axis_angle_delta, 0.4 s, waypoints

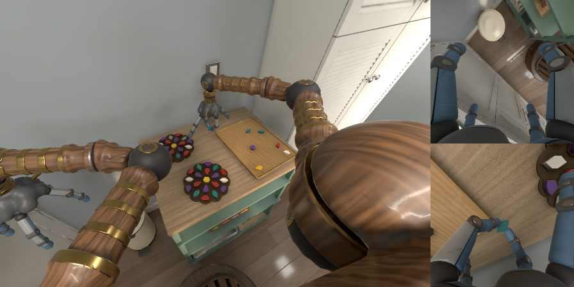R 764 -423 62, -1 0 -100, 99 10 -1, 18, tips 0 -18 179, 139 0 163, 0 19 179, -139 0 163. L 604 328 119, 0 0 -100, 0 -100 0, 195, tips 0 110 179, 110 0 179, 0 -110 179, -110 0 179. Base. Head -32 46. Camera 106 -46 713, 59 -37 -72, -53 -85 0

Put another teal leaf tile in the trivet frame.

right position: 3.2 9.6 -0.4; rotation: 0.01 -0.03 1.00 11.3; gripper: 0.3; thumb: 0.0 0.3 -0.1; index: 0.0 0.0 0.0; middle: 0.0 -0.3 -0.1; ring: 0.0 0.0 0.0
left position: 0.0 0.0 0.0
base: 0.0 0.0 0.0
